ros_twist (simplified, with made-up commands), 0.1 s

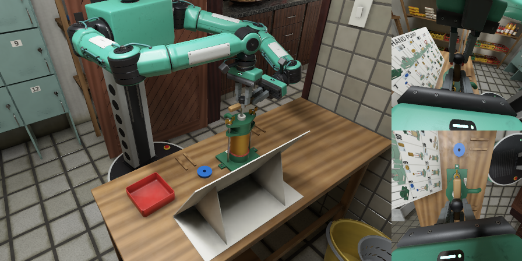R 673 -1 281, 1 1 -100, -100 2 -1, 29. L 682 46 262, -20 -94 -26, -98 21 0, 17. Base. Camera 1154 -720 768, -57 57 -59, 72 69 -3

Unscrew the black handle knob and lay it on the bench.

right_twist: {linear: {x: 0.003, y: 0.002, z: 0.000}, angular: {x: 0.01, y: 0.00, z: 2.21}}
right_gripper: {position: 0.020}
left_twist: {linear: {x: 0.000, y: 0.000, z: 0.000}, angular: {x: 0.00, y: 0.00, z: 0.00}}
left_gripper: {position: 0.009}
cmd_vel: {linear: {x: 0.000, y: 0.000}, angular: {z: 0.00}}
